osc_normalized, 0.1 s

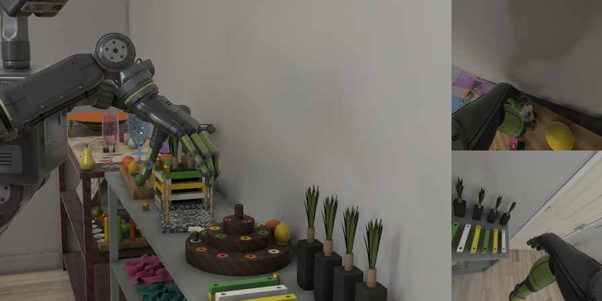R 432 -452 318, 0 0 -100, 98 -22 0, 96, tips 15 -12 123, 21 106 124, 4 106 125, -13 107 122, -28 104 102. L 369 785 64, -9 12 -99, -32 -94 -8, 21, tips 14 -25 125, 24 -59 126, 6 -63 125, -10 -40 66, -21 -39 59. Base. Camera 532 -1556 580, -2 98 -19, 100 2 1

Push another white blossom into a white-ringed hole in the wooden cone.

[0.000, 0.000, 0.000, 0.000, 0.000, 0.000, -1.00, 0.000, 0.000, 0.000, 0.000, 0.000, 0.000, 0.000, 0.000, 0.000, 0.000, 0.000, 0.000, 0.000, 0.000, 0.000, -0.001, -0.002, 0.014, 0.000, 0.000, 0.000, 0.96, -0.001, -0.017, -0.004, 0.000, 0.010, -0.002, 0.000, 0.009, -0.002, 0.000, 0.000, -0.006, -0.001, 0.000, -0.006, 0.000, 0.000, 0.000]
